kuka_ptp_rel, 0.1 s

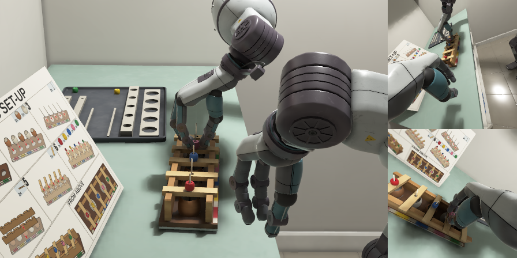R joints 82 37 -96 115 32 -90 102, 623 -70 86, 1 -2 -100, 95 -32 2, 9, tips 21 44 153, 34 72 155, 9 75 155. L joints 48 54 -32 92 94 -82 -61, 638 349 141, 0 0 -100, -15 99 0, 20, tips 21 -38 153, 30 -78 155, 6 -78 154. Torso joints 554. Base. Camera 923 974 559, -25 -89 -38, -96 26 2

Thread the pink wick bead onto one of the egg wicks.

R: GRIP(0.0)
R: SET_thumb({thumb_x 0.3, thumb_y -2.0, thumb_z 0.9})
L: GRIP(20.2)
